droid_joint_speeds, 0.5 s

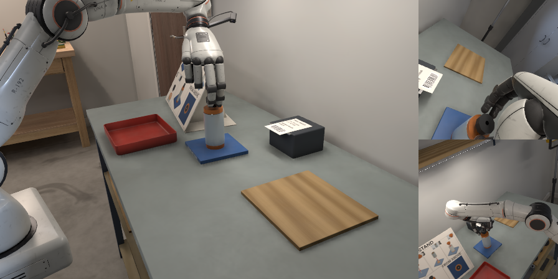R joints -9 37 57 -83 139 71, 663 -25 989, -1 0 -100, -49 -87 0, 45, tips 21 33 176, 33 100 178, 9 100 178, -14 57 88, -31 57 80. Torso joints 396. Base. Camera 88 -764 1271, 55 73 -41, 78 -62 -6

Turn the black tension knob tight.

[-0.04, -0.61, 0.89, 0.57, -1.51, -0.15, 0.67, 0.000, 0.000, 0.000, 0.000, 0.000, 0.000, 0.000, 0.000, 0.000, 0.000, 0.001, 0.008, -0.001, -0.002, 0.007, 0.000, 0.000, 0.000, 0.000]
